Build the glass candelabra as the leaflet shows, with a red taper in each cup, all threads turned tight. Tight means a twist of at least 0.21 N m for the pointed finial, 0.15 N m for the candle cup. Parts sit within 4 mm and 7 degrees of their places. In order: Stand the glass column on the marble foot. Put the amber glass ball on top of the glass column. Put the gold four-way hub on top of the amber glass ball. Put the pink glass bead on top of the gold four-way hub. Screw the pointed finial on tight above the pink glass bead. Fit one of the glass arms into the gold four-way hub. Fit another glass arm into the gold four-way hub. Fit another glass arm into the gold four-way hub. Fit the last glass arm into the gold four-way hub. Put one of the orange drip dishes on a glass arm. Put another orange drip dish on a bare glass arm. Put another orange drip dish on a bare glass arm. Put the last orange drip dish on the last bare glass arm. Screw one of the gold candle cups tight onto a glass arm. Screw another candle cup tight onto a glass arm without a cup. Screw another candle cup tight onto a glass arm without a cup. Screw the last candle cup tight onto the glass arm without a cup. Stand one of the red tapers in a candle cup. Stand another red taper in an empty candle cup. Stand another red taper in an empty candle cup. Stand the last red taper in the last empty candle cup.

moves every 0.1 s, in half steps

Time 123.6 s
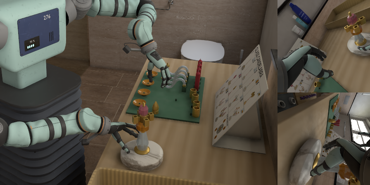C529 R499691508573559467546493589079t513493604i518584606m503586605e399649461 L520653553500600500419500559044t512489605i520432606m505432606e508608639

L507550584500472500500
L505556580502474499500
L502558578502476499500
L501558572500478500500
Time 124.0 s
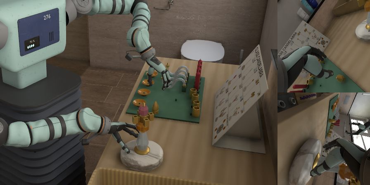C529 R499691508573559467546493589079t513493604i518584606m503586605e399649461 L522666570500600500409500542044t512489605i520432606m505432606e500608653

L500556561500480500500
L499554538502486499500
L497552517
L497540504
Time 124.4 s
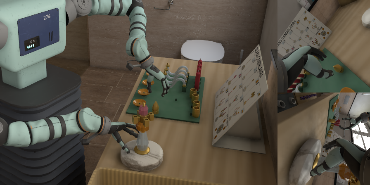C529 R499691508573559467546493589079t513493604i518584606m503586605e399649461 L522678578500600500406500535044t512489605i520432606m505432606e496611657

L497526499
L497512499
hold
hold
hold
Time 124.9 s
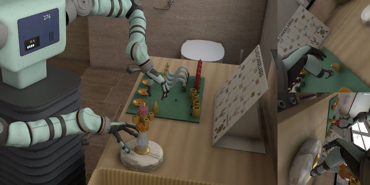C529 R499691508573559467546493589079t513493604i518584606m503586605e399649461 L522681577500600500406500535044t512489605i520432606m505432606e495614657

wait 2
L499496498
hold
L497496499
hold
L497496499
hold
R498502501
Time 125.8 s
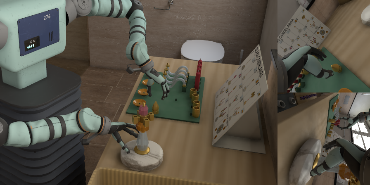C529 R499691508573559467546493589079t513493604i518584606m503586605e399649461 L522681577500600500406500535044t512489605i520432606m505432606e495614657

R498508501
R497508499
R496508497
R497508499
